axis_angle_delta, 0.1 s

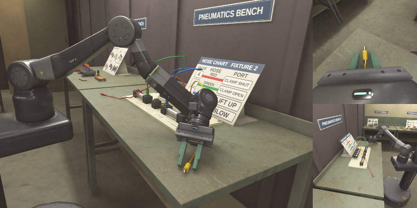R 318 -632 15, -68 -36 -64, -47 88 0, 32. Base. Camera -108 -986 356, 62 73 -29, 77 -64 3

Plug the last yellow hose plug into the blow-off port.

position: 0.0 0.0 0.0; gripper: 0.1
base: 0.0 0.0 0.0
